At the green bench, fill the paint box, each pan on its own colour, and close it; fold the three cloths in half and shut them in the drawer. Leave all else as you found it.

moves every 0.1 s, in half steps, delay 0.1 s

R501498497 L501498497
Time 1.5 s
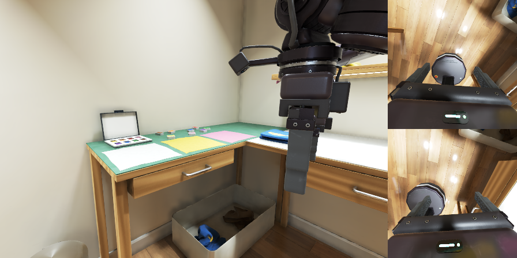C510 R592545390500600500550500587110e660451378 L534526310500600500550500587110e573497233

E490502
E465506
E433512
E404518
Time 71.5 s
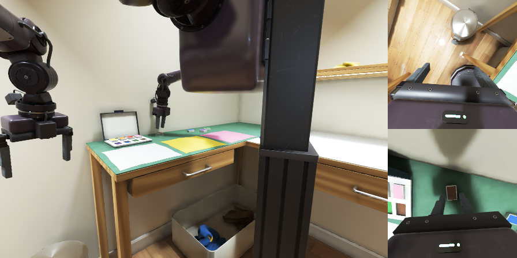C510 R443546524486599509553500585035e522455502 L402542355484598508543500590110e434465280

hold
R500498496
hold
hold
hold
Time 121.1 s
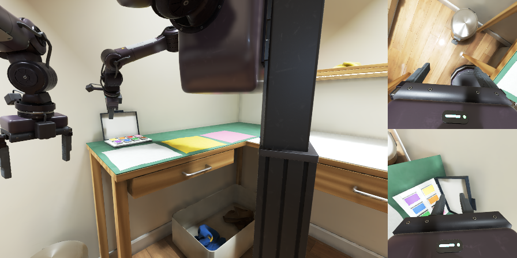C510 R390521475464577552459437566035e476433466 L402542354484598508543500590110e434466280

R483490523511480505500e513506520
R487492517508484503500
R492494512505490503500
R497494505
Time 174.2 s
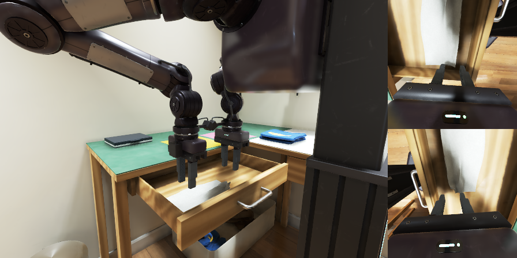C510 R528559395500600500436500576036e541459461 L493558364500600500564500423036e429465334

R496482537 L496482537
R493478550500502500500e538464533 L494476548
R489472564e549456535 L491470565500502500500
R488468573 L487468574e505452557
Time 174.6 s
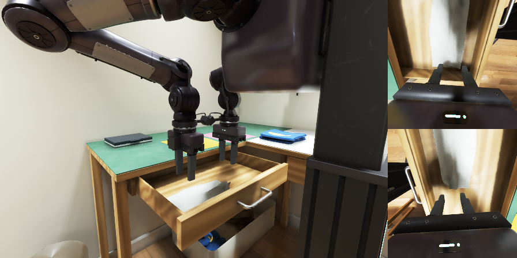C510 R527555403500600500436500577046e547454466 L491555372501600500564500423048e429462340

R488464577 L485464580e506442558
R487462581 L485462585e509442557
R486464583500502500500 L485462585500502500500e515450552
R485468585 L485466585
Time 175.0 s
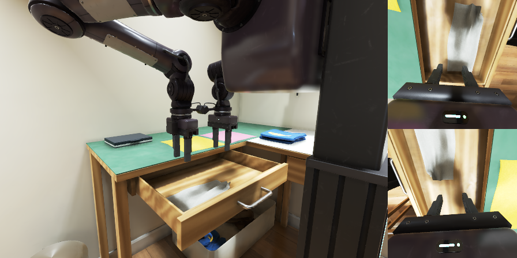C510 R524547420500600500436500577048e561444473 L487547390501600500564500423048e431451352

R488476587 L488476587
R491486586503502499500 L490488588502502501500e526470556
R492494589 L491494594e532468562
R495498591500502500500 L491498594500502500500
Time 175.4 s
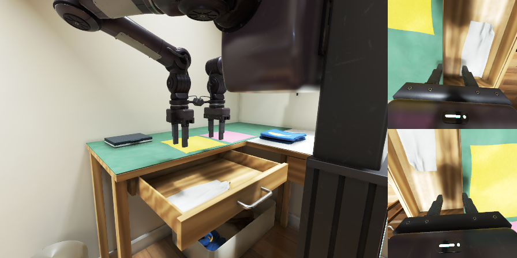C510 R521542439500600500437500578048e574439477 L484542410501600500563500422048e435444363

R496500589 L493500592500502500500
R495502588500504500500 L493500592502502501500
R494500590 L493500592502502501500
R495502588502502501500e507496500 L493502592502502501500
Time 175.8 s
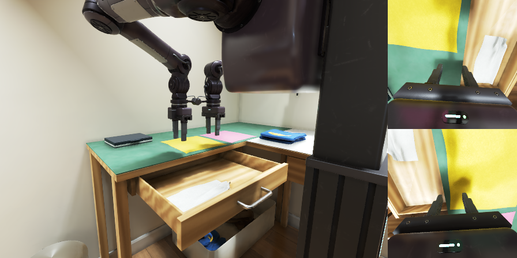C510 R519542460500600499439501579048e582439478 L482542431500600500561500421048e443444376

R492506585502502501500 L491508586502502501500
R490512576 L489514578e551510550
R490520562 L489520564
R489522548 L488520549
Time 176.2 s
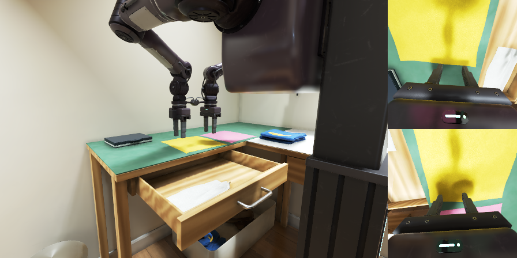C510 R518544479500600499440500580048e583439478 L480544451500600499560500420048e454446388

R491520534 L492520532
R494514522 L494514522
R496506510 L496508510
hold
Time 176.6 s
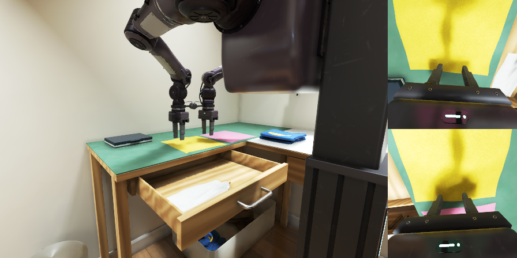C510 R516549488500600500440500580048e580442478 L478549460500600500560500420048e460449394

hold
hold
hold
L499498497500502500500
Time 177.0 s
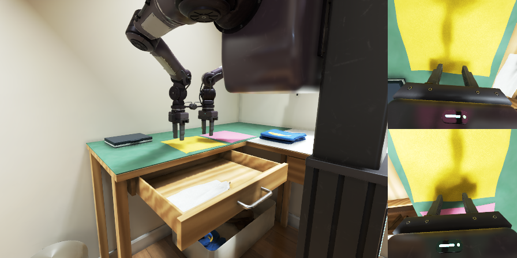C510 R516549488500600500440500580048e579442478 L478549460500600500560500420048e461449394

R499498497
R498498496
hold
hold
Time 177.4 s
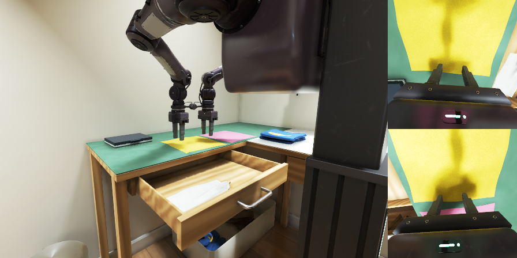C510 R515549488500600500440500580048e579442478 L478549460500600500560500420048e461449394

hold
R502502497 L499506494
R502508497 L498512496500498500500
R502516497 L498518496
R499520497 L500520496
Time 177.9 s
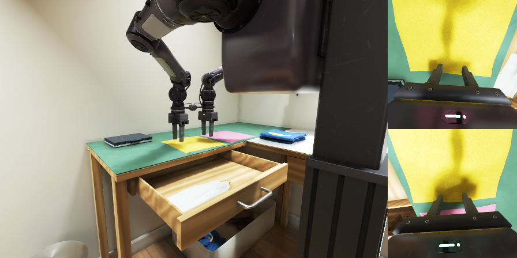C510 R515551488500600500440500580048e579443478 L478551460500600500560500420048e461450394

R499518497 L500520496
R499516497 L499516497
R501512498 L500512496
R501508498 L500510496
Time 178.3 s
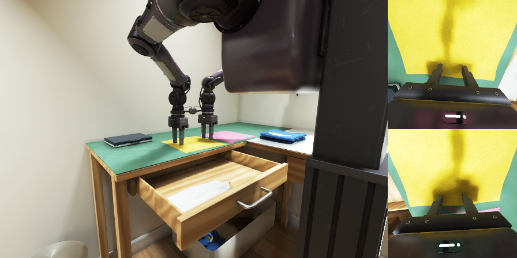C510 R515555488500600500440500580048e578445478 L478555460500600500560500420048e462453395

R499506497 L499506497
R500504496 L501504498
R500504496 L502504497
hold
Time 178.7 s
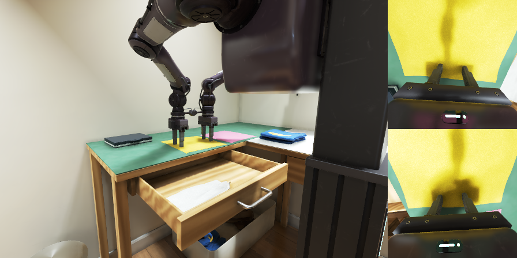C510 R515557488500600500440500580048e577446478 L478557460500600500560500420048e462454395

R499502497 L500502496
hold
hold
R501502498500500500497 L500502496501500498497
hold
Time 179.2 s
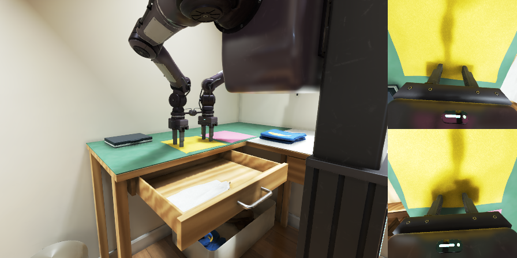C510 R515557488500600500440500580048e577447478 L478557460500600500560500420048e462455395

hold
L499502497500500500497
R501502498500500500497
L499502497500500500497
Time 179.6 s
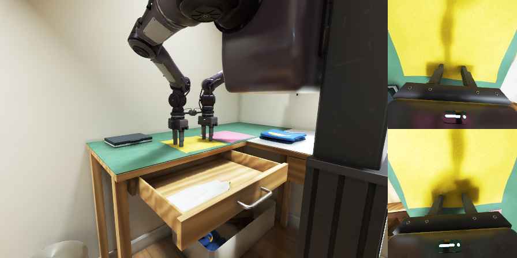C510 R515557488500600500440500580044e577447478 L478557460500600500560500420043e462455395

R501502498500500500497
L499502497500500500497
R501502498500500500497
L500502496500500500497
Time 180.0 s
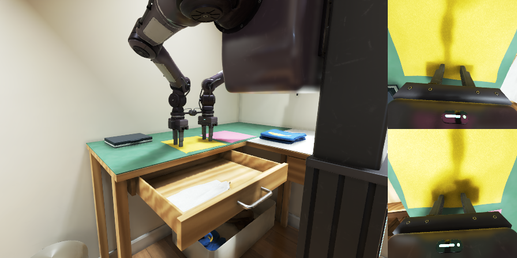C510 R515557488500600500440500580039e577447478 L478557460500600500560500420038e462455395

R501502498500500500497
L499502497500500500497
R501502498500500500497
L500502496500500500497
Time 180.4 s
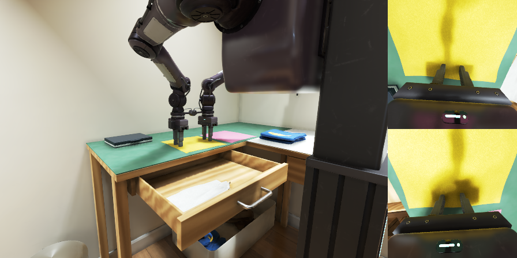C510 R515557488500600500439500580035e577447478 L478557460500600500560500420033e462455395

R501502498500502500497
L499502497500500500497
R502502497500500500497
L499502497500500500497
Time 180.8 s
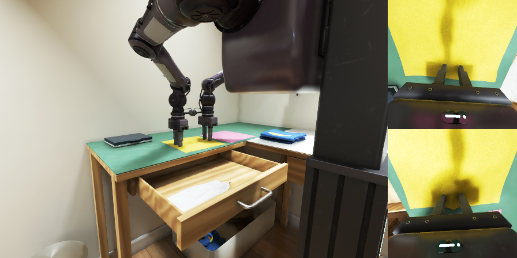C510 R515557488500600500440500580030e577447478 L478557460500600500560500420029e462455395

R501502498500500500497
L500502496501500498497
R501502498500500500497
L499502497500500500497
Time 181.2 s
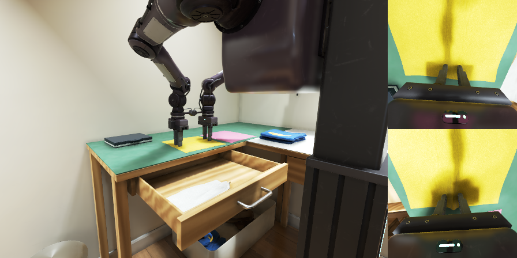C510 R515557488500600500440500580025e577447478 L478557460500600500560500420024e462455395

R501502498500500500497
L500502496500500500497
R501502498501500498497
L499502497500500500497
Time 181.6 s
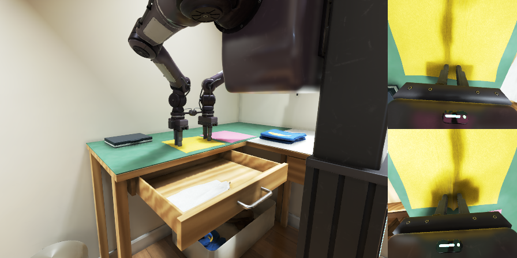C510 R515557488500600500440500580021e577447478 L478557460500600500560500420019e462455395

R501502498500500500497
L499502497500498500497
R501502498500502500497
L500502496500500500497
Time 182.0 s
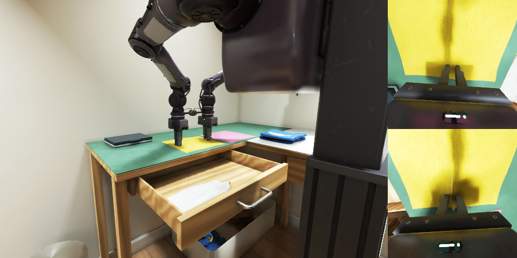C510 R515557488500600500440500580016e577447478 L478557460500600500560500420014e462455395

R501502498500500500497
L499502497500500500497
R502502497500500500497
L500502496500500500497
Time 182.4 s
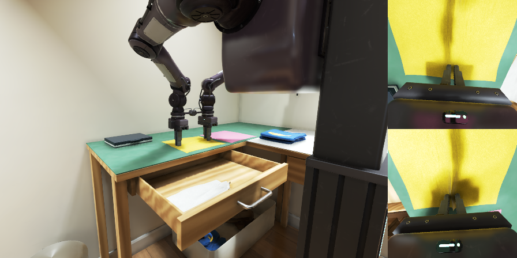C510 R515557488500600500440500580012e577447478 L478557460500600500560500420007e462455395

R501502498500500500497
Re488498497 L499502497
R501502498500500500497
hold
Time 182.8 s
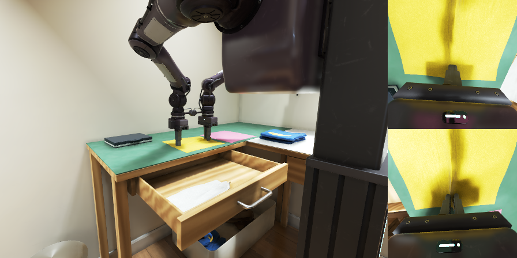C510 R515557488500600500440500580002e577446478 L478557460500600500560500420000e462455395

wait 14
L499498497
L499492497
L499488497
L499490497
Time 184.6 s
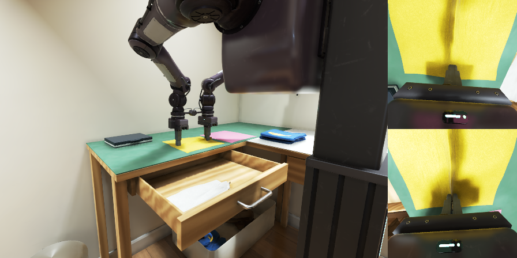C510 R515557488500600500440500580002e577446478 L478556460500600500560500420000e462454395

L500494496
hold
hold
hold
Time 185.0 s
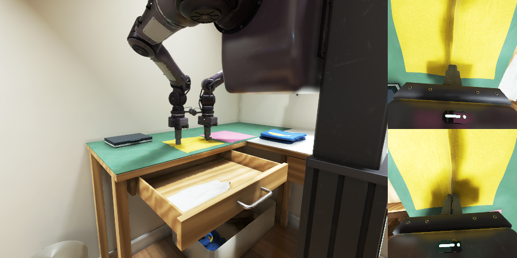C510 R515557488500600500440500580002e577446478 L478555460500600500560500420000e462454395

hold
hold
L498500496
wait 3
L499498497501500498540
L499498497501500498540
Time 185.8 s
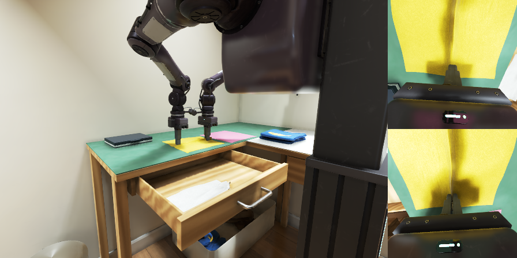C510 R515557488500600500440500580002e577446478 L478555460500600500560500420000e461454395

L499498497500500500540
L499498497500500500540
L499498497500500500540
L499500497500500500540
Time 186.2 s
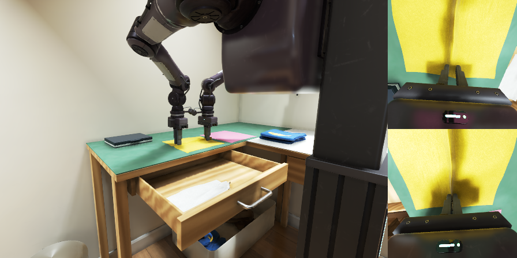C510 R515557488500600500440500580002e577446478 L477555460500600500560500420023e461454394

hold
hold
hold
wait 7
L499502497
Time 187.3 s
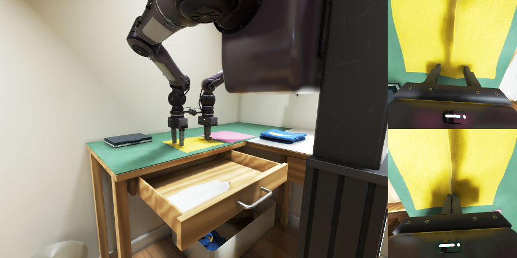C510 R515557488500600500440500580002e577446478 L477555460500600500560500420056e461454394

L499504497
L501506498
L501504498
L500504496
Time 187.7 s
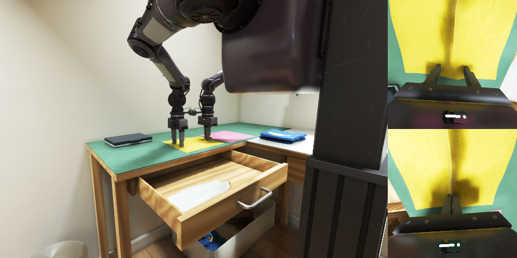C510 R515557488500600500440500580002e577446478 L477557460500600500560500420056e462455395

L499504497
L499504497
hold
hold
hold
